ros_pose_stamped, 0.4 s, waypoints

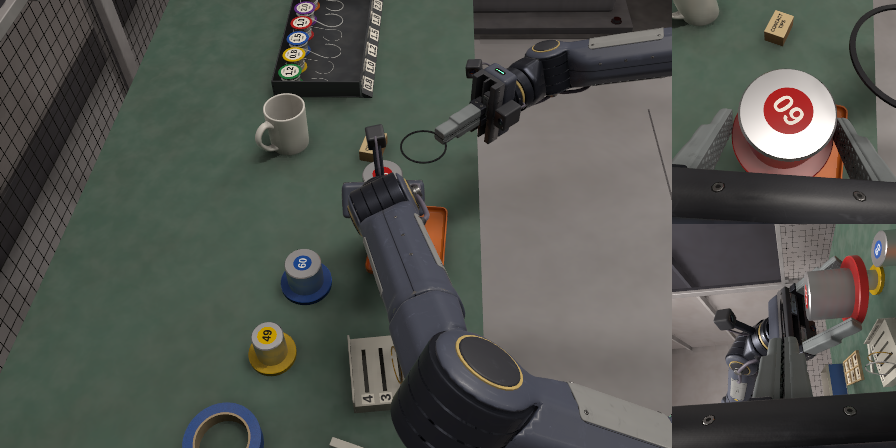R 632 8 234, 12 99 0, 0 0 -100, 1. L 662 111 163, 51 -50 -70, -71 -71 -1, 85. Camera 175 588 938, 50 -39 -78, -69 -72 -8
right_pose: {position: {x: 0.6318, y: 0.0075, z: 0.2343}, orientation: {x: -0.706, y: 0.042, z: -0.041, w: 0.706}}
right_gripper: {position: 0.0009}
left_pose: {position: {x: 0.6623, y: 0.1107, z: 0.1629}, orientation: {x: 0.851, y: -0.353, z: 0.361, w: 0.146}}
left_gripper: {position: 0.0854}

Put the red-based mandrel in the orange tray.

right_pose: {position: {x: 0.6377, y: 0.0548, z: 0.2279}, orientation: {x: -0.706, y: 0.043, z: -0.042, w: 0.706}}
right_gripper: {position: 0.0005}
left_pose: {position: {x: 0.6424, y: 0.0982, z: 0.1702}, orientation: {x: 0.828, y: -0.400, z: 0.352, w: 0.172}}
left_gripper: {position: 0.0755}
